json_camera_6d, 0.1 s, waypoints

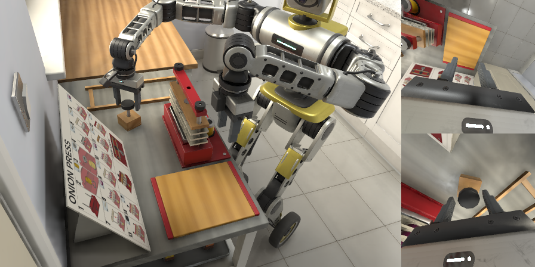R -251 -102 1140, -6 74 67, -93 -28 22, 64. L 65 -9 802, -6 74 68, 39 64 -66, 48. Base. Camera 801, 6 -74 -67
{"right": {"position": [-0.251, -0.102, 1.140], "rotation": [-0.350, 0.616, -0.705, -0.935, -0.280, 0.219], "gripper": 0.064}, "left": {"position": [0.065, -0.009, 0.802], "rotation": [0.918, -0.226, 0.325, 0.392, 0.639, -0.662], "gripper": 0.048}, "base": [0.000, 0.000, 0.000]}

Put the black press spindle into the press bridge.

{"right": {"position": [-0.250, -0.103, 1.140], "rotation": [-0.355, 0.614, -0.705, -0.932, -0.287, 0.220], "gripper": 0.042}, "left": {"position": [0.065, -0.009, 0.802], "rotation": [0.918, -0.226, 0.325, 0.392, 0.639, -0.662], "gripper": 0.048}, "base": [0.000, 0.000, 0.000]}
